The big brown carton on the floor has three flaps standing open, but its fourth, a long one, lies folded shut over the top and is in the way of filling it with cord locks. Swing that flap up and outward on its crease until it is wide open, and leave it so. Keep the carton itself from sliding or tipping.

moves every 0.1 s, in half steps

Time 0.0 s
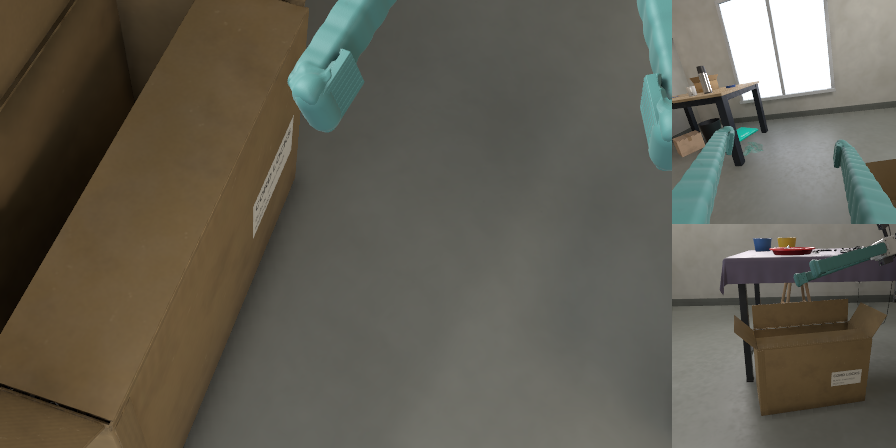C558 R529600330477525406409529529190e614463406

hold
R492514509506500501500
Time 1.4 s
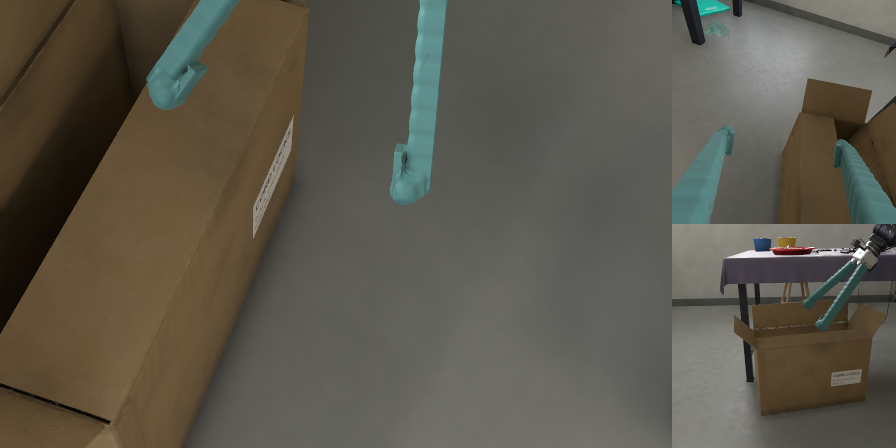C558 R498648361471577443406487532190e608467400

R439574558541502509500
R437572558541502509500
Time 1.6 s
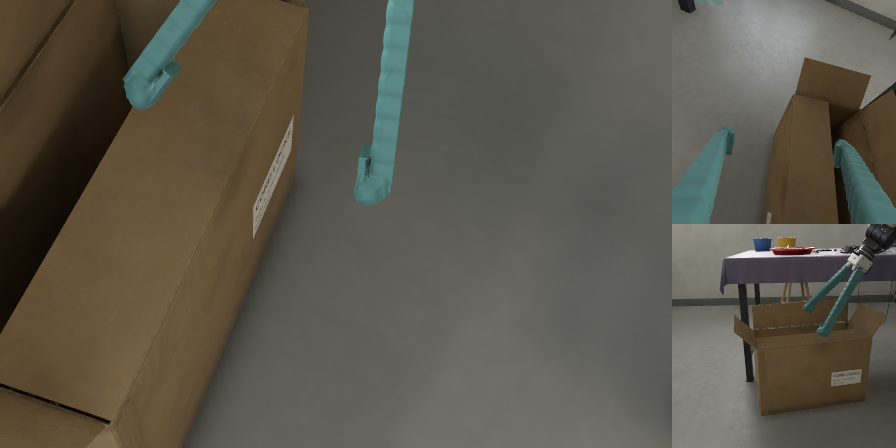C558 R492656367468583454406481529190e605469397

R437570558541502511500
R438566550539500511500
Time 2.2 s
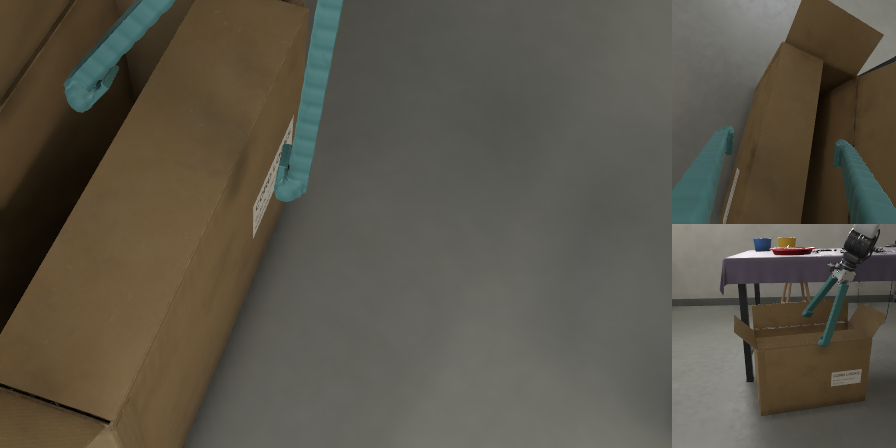C558 R475673380462590481408465519190e595477387

R489508504
hold
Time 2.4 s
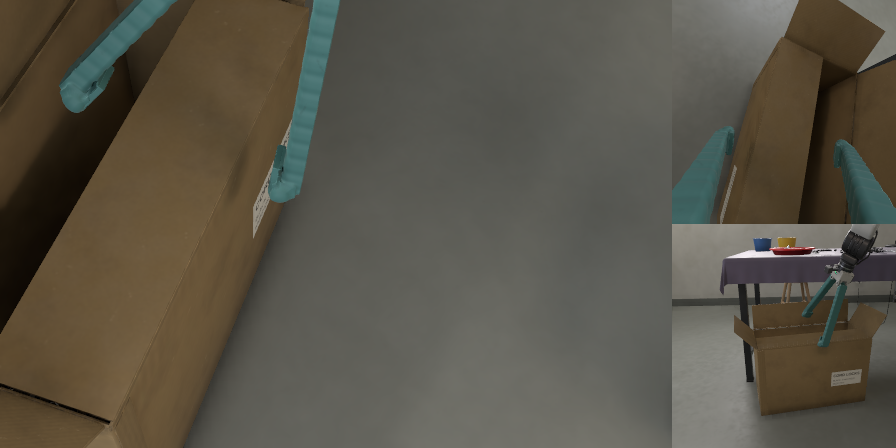C558 R474673380461590483409464519190e595477386

hold
hold
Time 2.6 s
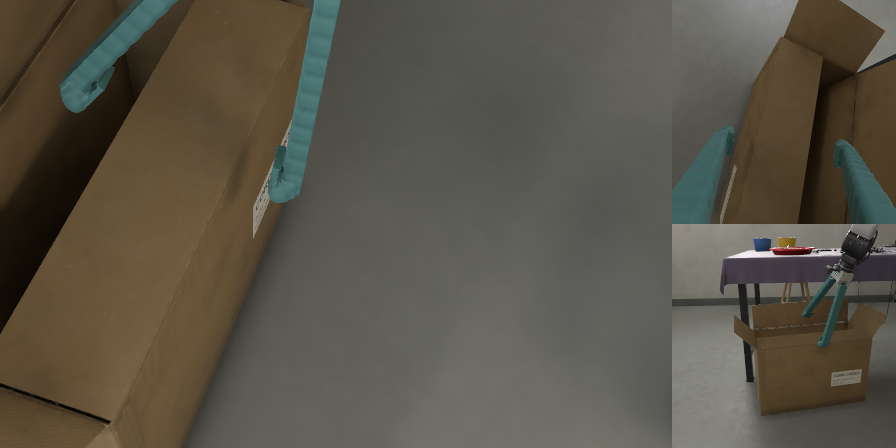C558 R474673380461590483409464519190e595477386

hold
R496522501
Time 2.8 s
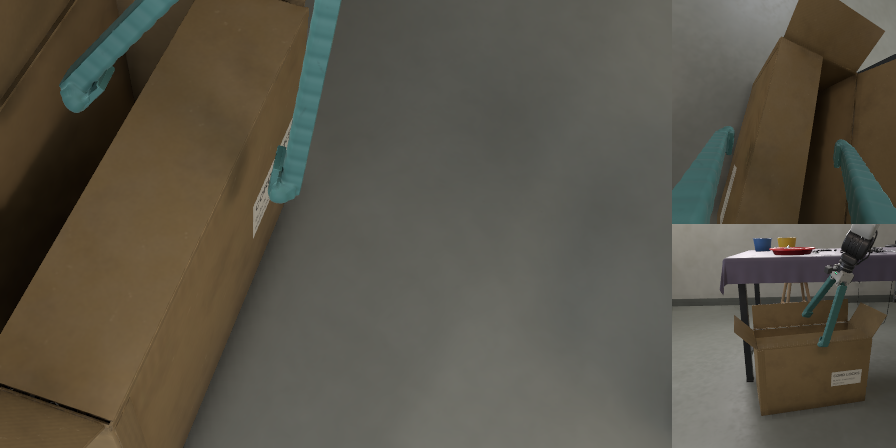C558 R474673380461590483409464520190e595477386

R489548504500500502500
R482576507
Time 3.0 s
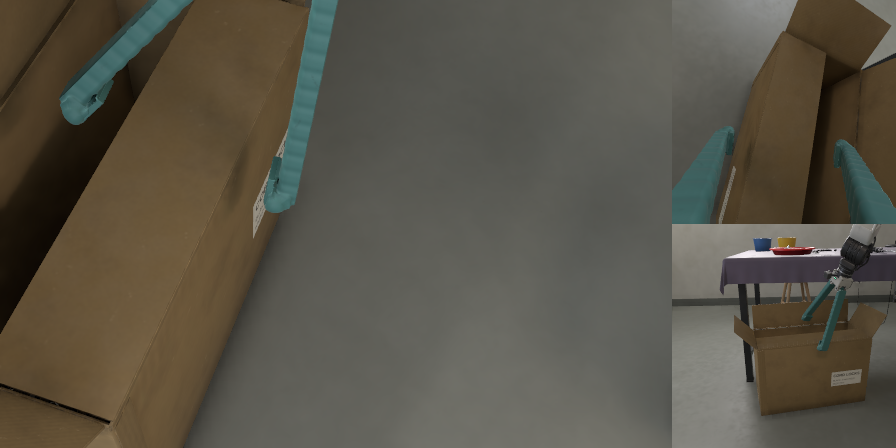C558 R473680380460590483409464520190e592480386

R474588508
R472598507
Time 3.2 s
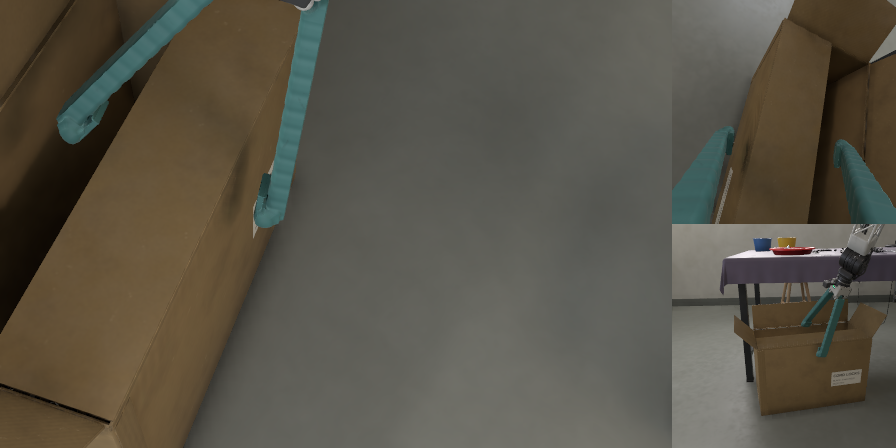C558 R470690381461590483409464519190e587488387

R474594508
R483576505
